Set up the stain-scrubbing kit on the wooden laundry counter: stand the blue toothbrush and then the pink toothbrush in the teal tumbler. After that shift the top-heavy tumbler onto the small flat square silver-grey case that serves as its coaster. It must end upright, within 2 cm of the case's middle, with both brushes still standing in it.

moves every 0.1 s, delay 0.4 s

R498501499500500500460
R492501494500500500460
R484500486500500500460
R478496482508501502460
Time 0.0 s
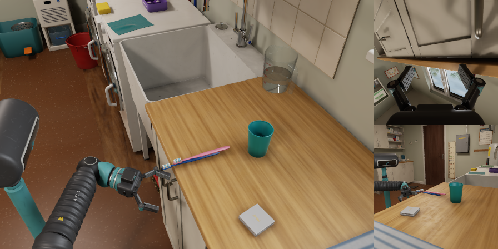C541 R482694394596516475528482594096e418680311

R477491483521502505460
R481483490532505508465
R487476498540509510500
R493471506543513510500
R498469510542517509500
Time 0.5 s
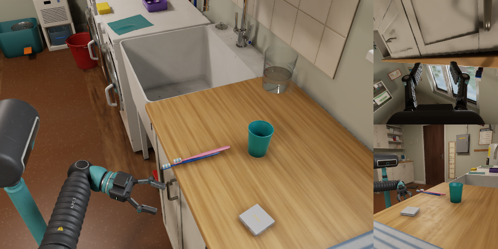C541 R475692388595523477529470591044e426685304

R503469515541520508500
R508470518540522507500
R514473521539524506500
R519477524539524505500
R524482526539524505500
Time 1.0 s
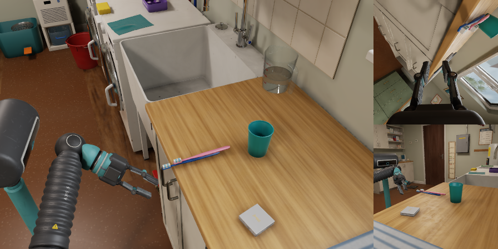C541 R473679390584552483554429545030e422683306

R528486527539524505500
R531494528539524506500
R532501528538524507500
R532508526536523508500
R530515523533522509500
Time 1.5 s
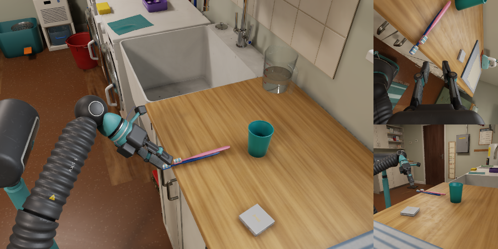C541 R483666402570572495565434464030e408675325

R523516517527518509500
R515515512518512507500
R507510506510507504500
hold
R498502500501500500500
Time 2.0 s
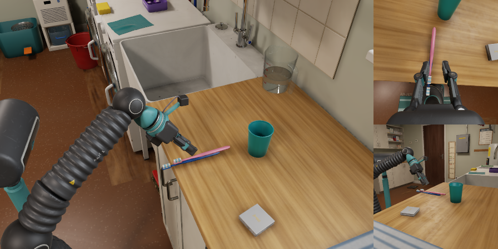C541 R500668416559579516543486411030e405671343

hold
R498501500
hold
hold
R497502501
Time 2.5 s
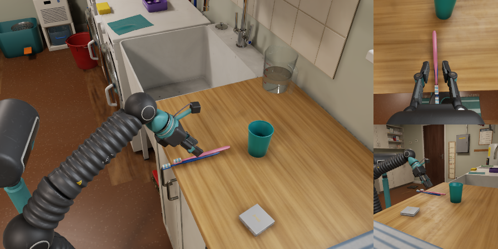C541 R504671418557579522535501406030e405670346

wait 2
R499502500
R500507500
R502513500
R503515501
R502514501500499500500
R500508500
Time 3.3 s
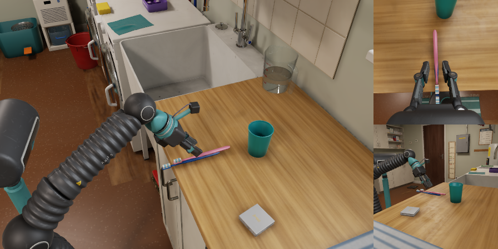C541 R503672418557579522535500406030e405671345

R499503499
R499501500
R499501500500500499470
hold
hold
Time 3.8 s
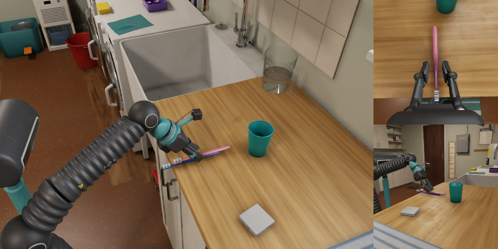C541 R505678419556580522536500407030e404671345

hold
hold
hold
hold
hold
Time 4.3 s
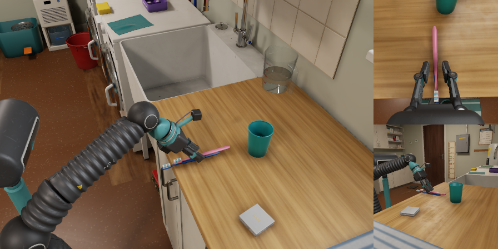C541 R505678419557579522536500407029e404671344

hold
hold
R497492504
R496485509
R492488519
R489498527
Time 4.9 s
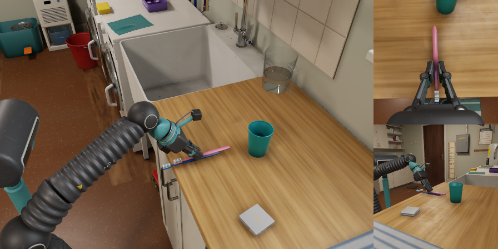C541 R505678419557579522536500407011e404671344

R490510524
R493518515
R496517507
R498512502500500500519
R499507499
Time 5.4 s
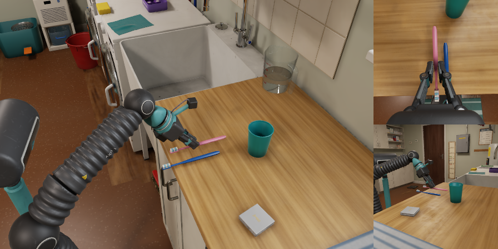C541 R501675428557579522536500407011e409670346

hold
hold
hold
hold
hold
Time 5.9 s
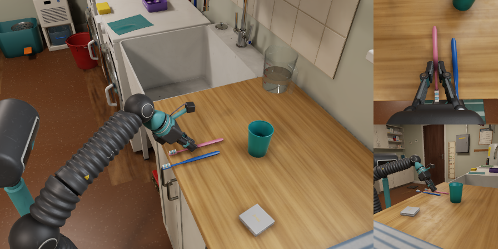C541 R501680430557579522536500407011e409670345

hold
R497489498
R495479494
R489484480500500501500
R485496468
R484502466
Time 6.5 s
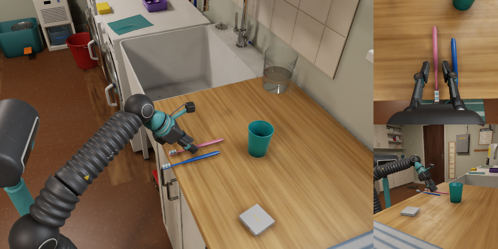C541 R501680430557579522536500407030e409670345

R487504474500500501500
R492503486
hold
R498501500
hold
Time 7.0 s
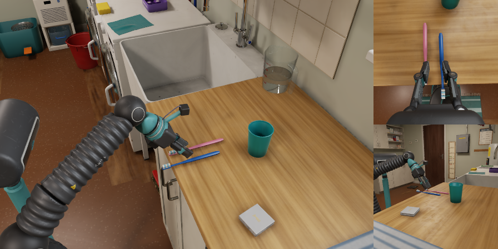C541 R496675419556580522536500407030e403672340

R499501500
R499506500
R500511500
R500513500499501499500
R500512500
R498507500
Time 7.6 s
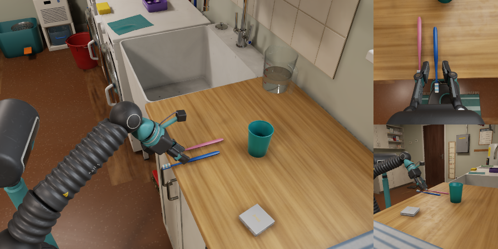C541 R494675415556580522536501407030e400673337

R498503500
hold
R499501500500500500470
hold
hold
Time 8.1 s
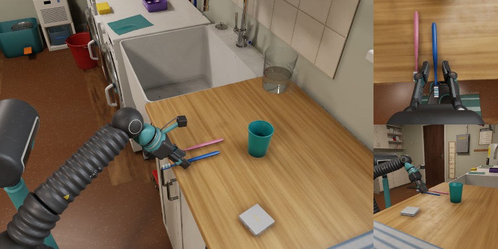C541 R495680415556580521535499406030e399673336

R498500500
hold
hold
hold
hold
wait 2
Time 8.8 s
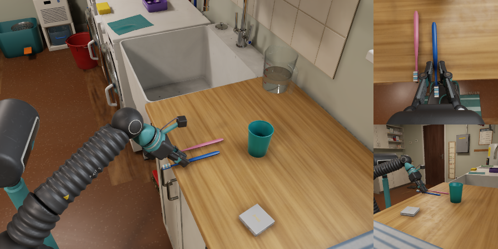C541 R495680415556580521535499406011e399673336

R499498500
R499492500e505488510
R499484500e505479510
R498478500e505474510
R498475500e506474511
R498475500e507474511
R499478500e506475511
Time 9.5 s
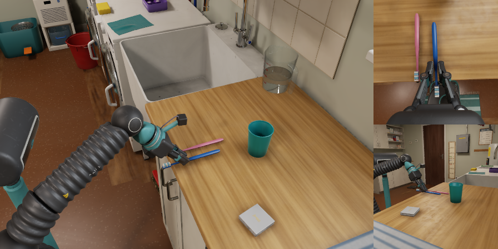C541 R495676415556580521535499406011e399670336

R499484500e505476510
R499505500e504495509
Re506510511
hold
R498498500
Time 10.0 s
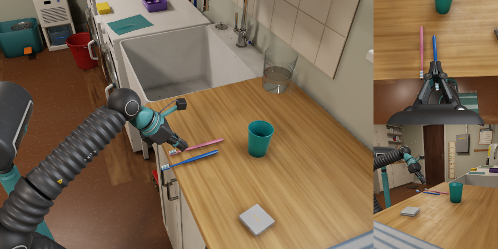C541 R495665415556580521535499406000e399660337

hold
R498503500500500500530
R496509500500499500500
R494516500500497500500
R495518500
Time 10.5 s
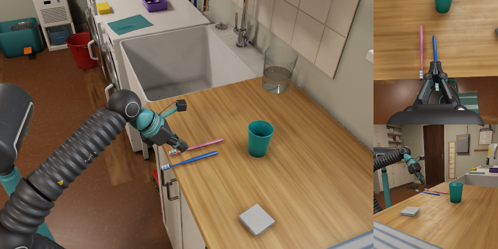C541 R495667415556580521535499406000e399661337

R497516500
R498510501
hold
hold
hold
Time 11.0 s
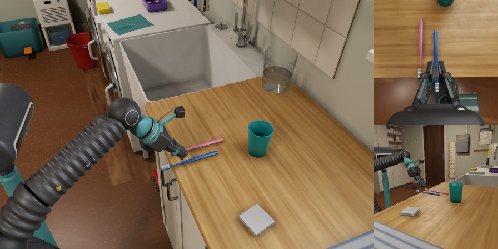C541 R494674415556580522538500407028e397663334

hold
R499506499501500500500
R499512499
R499515499
R499514499500499500500
R499509499
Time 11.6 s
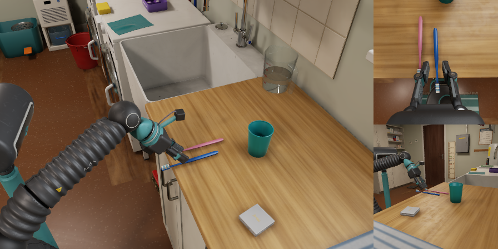C541 R493675415556580523538500407030e396663334

hold
hold
R498500500500500500470
hold
hold
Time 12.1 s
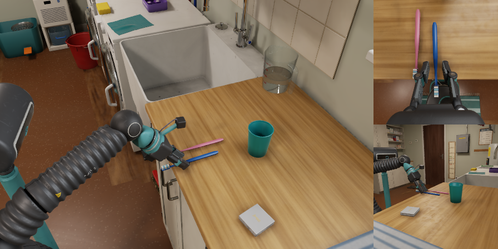C541 R494681414555580524539501408030e394664333

R499501500
hold
hold
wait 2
R499489500
R500476501498498499500
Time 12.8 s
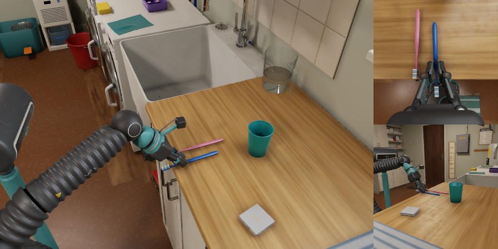C541 R494681414555580524539501408011e394664333

R506464502493491495500
R514459504486482491500
R520457505480475487500
R525459506475471484500
R527460506472469483500
R527463506471469484500
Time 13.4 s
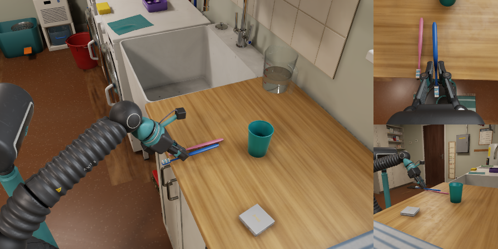C541 R495671415556579523544495410011e397662335

R526466506470470484500
R526469506469471484500
R527472506468472485500
R527475506467473485500
R527479506466474485500
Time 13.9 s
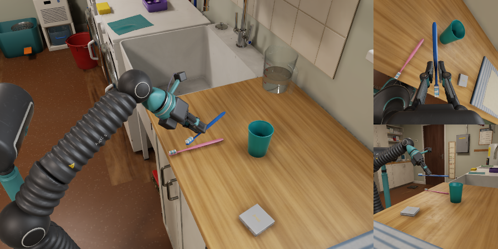C541 R509647418566573521574444462011e410657350

R526482506466475486500
R526486506465475487500
R526489505464476488500
R525492505463477489500
R525495506463478489500
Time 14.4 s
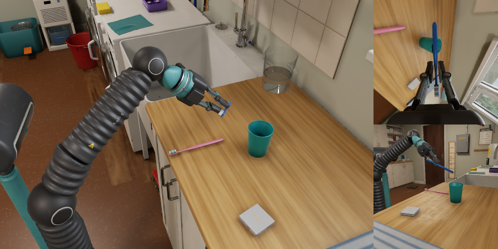C541 R523635421574565516559425531011e420656359

R524496506463480490500
R522497505466483491500
R517498504473487493500
R510499501482491496500
R504500500491495498500
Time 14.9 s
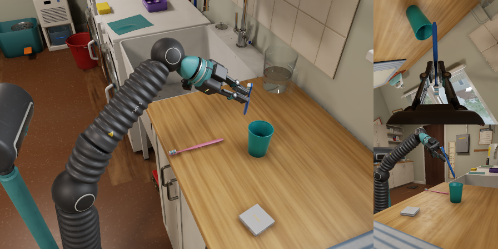C541 R537629425582556510518459590011e430657368

hold
hold
R498501500500500500500
R499502500500500501500
R503509499500500505500
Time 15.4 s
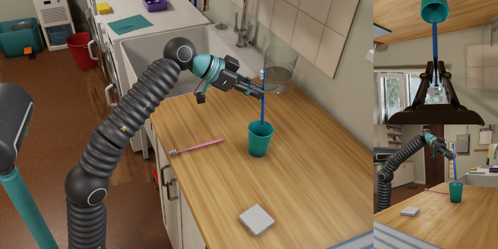C541 R545627427586550505494500600011e435658373

R508518498499500509500
R511527498499500513500
R512531498499501516500
R513532498499501518500
R513533499499500517500
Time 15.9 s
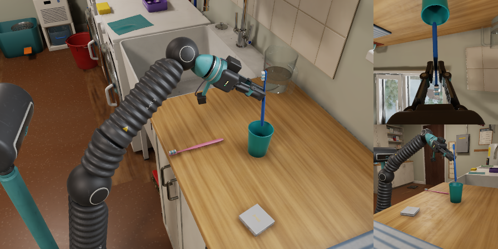C541 R546629426584554505494500600011e436658373

R511531499500500515500
R508527499500500513500
R505522499499500510500
R502517499499500506519
R500509499
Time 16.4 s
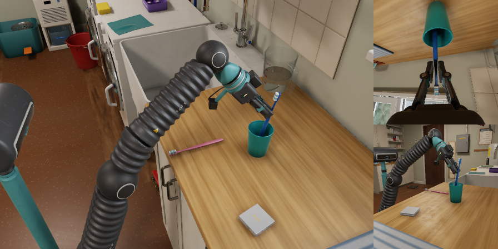C541 R554647426563578503494500600011e454665382

R499505499
hold
hold
hold
hold
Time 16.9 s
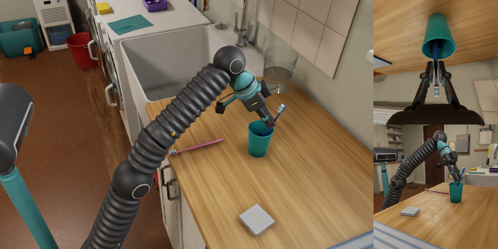C541 R557653426554584503494501600011e460667385

hold
hold
hold
R498502498
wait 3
R489493498502503500500
R478485498506507500500
